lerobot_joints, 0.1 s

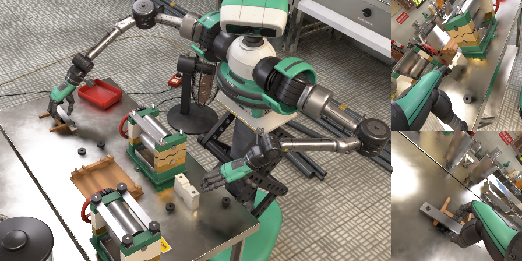R joints 110 63 -122 82 81 -36 29, 614 -403 21, 0 -1 -100, 100 -3 0, 29, tips 15 24 124, 24 69 125, 6 69 125, -10 40 58, -22 41 51. L joints 118 109 -116 138 84 -54 -5, 360 294 72, 0 0 -100, -82 57 0, 96, tips 15 36 106, 21 -130 107, 4 -130 108, -12 -131 105, -31 -125 83. Torso joints 240. Base. Camera 1174 1072 1183, -50 -60 -62, -80 60 7
{"right_j1.pos": 109.6, "right_j2.pos": 62.8, "right_j3.pos": -122.2, "right_j4.pos": 81.6, "right_j5.pos": 80.8, "right_j6.pos": -35.6, "right_j7.pos": 28.6, "right_grip.pos": 31, "right_thumb_x.pos": 14.8, "right_thumb_y.pos": 24.1, "right_thumb_z.pos": 124.4, "right_index_x.pos": 23.8, "right_index_y.pos": 68.6, "right_index_z.pos": 125.5, "right_middle_x.pos": 6.2, "right_middle_y.pos": 68.6, "right_middle_z.pos": 125.2, "right_ring_x.pos": -9.7, "right_ring_y.pos": 40.5, "right_ring_z.pos": 58.0, "right_little_x.pos": -21.8, "right_little_y.pos": 40.8, "right_little_z.pos": 51.4, "left_j1.pos": 117.8, "left_j2.pos": 109.3, "left_j3.pos": -116.1, "left_j4.pos": 138.2, "left_j5.pos": 83.7, "left_j6.pos": -53.8, "left_j7.pos": -5.1, "left_grip.pos": 100, "left_thumb_x.pos": 15.2, "left_thumb_y.pos": 36.5, "left_thumb_z.pos": 106.3, "left_index_x.pos": 21.3, "left_index_y.pos": -130.1, "left_index_z.pos": 106.9, "left_middle_x.pos": 3.9, "left_middle_y.pos": -130.5, "left_middle_z.pos": 108.0, "left_ring_x.pos": -12.4, "left_ring_y.pos": -130.8, "left_ring_z.pos": 104.7, "left_little_x.pos": -31.2, "left_little_y.pos": -125.1, "left_little_z.pos": 83.3, "t1.pos": 239.5, "forward.pos": 0.0, "left.pos": 0.0, "turn_left.pos": 0.0}

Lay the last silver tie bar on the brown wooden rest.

{"right_j1.pos": 110.3, "right_j2.pos": 63.1, "right_j3.pos": -121.9, "right_j4.pos": 82.1, "right_j5.pos": 80.8, "right_j6.pos": -36.5, "right_j7.pos": 28.6, "right_grip.pos": 31, "right_thumb_x.pos": 14.9, "right_thumb_y.pos": 24.1, "right_thumb_z.pos": 124.4, "right_index_x.pos": 23.8, "right_index_y.pos": 68.7, "right_index_z.pos": 125.5, "right_middle_x.pos": 6.2, "right_middle_y.pos": 68.8, "right_middle_z.pos": 125.2, "right_ring_x.pos": -9.7, "right_ring_y.pos": 40.5, "right_ring_z.pos": 62.1, "right_little_x.pos": -21.3, "right_little_y.pos": 39.7, "right_little_z.pos": 56.7, "left_j1.pos": 117.8, "left_j2.pos": 109.4, "left_j3.pos": -116.1, "left_j4.pos": 138.2, "left_j5.pos": 83.7, "left_j6.pos": -53.8, "left_j7.pos": -5.1, "left_grip.pos": 100, "left_thumb_x.pos": 15.1, "left_thumb_y.pos": 36.6, "left_thumb_z.pos": 106.2, "left_index_x.pos": 21.2, "left_index_y.pos": -129.8, "left_index_z.pos": 106.4, "left_middle_x.pos": 3.8, "left_middle_y.pos": -130.6, "left_middle_z.pos": 107.9, "left_ring_x.pos": -12.3, "left_ring_y.pos": -131.0, "left_ring_z.pos": 104.6, "left_little_x.pos": -31.0, "left_little_y.pos": -124.9, "left_little_z.pos": 83.9, "t1.pos": 239.5, "forward.pos": 0.1, "left.pos": -0.1, "turn_left.pos": 0.0}
